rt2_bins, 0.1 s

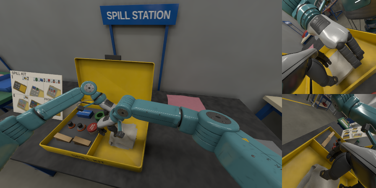R 391 216 85, 0 -1 -100, 1 100 -1, 44, tips 15 17 125, 21 77 125, 4 76 125. L 473 220 87, 0 0 -100, 1 100 0, 44, tips 15 -17 124, 21 -77 125, 4 -76 125. Base. Camera 164 15 529, 79 14 -60, 17 -99 0

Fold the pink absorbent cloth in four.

0 128 125 135 128 128 128 138 128 128 128 128 128 128 128 128 128 128 126 135 128 128 128 137 128 128 128 128 128 128 128 128 128 128 128 128
